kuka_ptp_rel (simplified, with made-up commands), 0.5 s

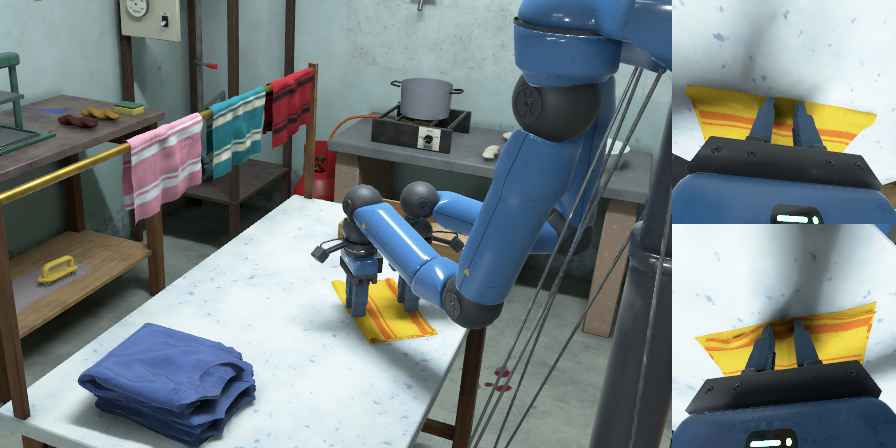R joints -27 -11 119 0 -108 -11, 334 -84 14, 1 1 -100, -62 78 0, 29. L joints -34 10 96 0 -106 -107, 423 -15 14, 0 0 -100, 63 -78 0, 29. Torso joints 670. Base. Camera -15 1239 759, 33 -86 -39, -92 -38 5

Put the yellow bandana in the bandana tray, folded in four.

R: PTP_REL {A1 -0.06, A2 -1.10, A3 2.52, A4 -0.02, A5 0.16, A6 0.08}
R: GRIP(72.0)
L: PTP_REL {A1 0.49, A2 0.09, A3 1.34, A4 0.98, A5 -1.45, A6 -0.23}
L: GRIP(72.8)
